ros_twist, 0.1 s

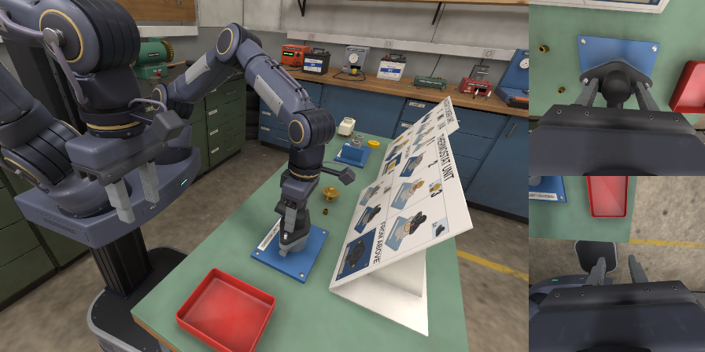R 372 -272 244, 0 0 -100, 0 -100 0, 40. L 572 -33 96, -1 0 -100, -14 -99 0, 65. Camera 642 -484 493, -28 80 -54, 93 36 6

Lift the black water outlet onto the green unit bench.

right_twist: {linear: {x: 0.000, y: 0.000, z: 0.000}, angular: {x: 0.00, y: 0.00, z: 0.00}}
right_gripper: {position: 0.040}
left_twist: {linear: {x: -0.003, y: 0.003, z: -0.002}, angular: {x: 0.00, y: -0.05, z: 0.00}}
left_gripper: {position: 0.029}
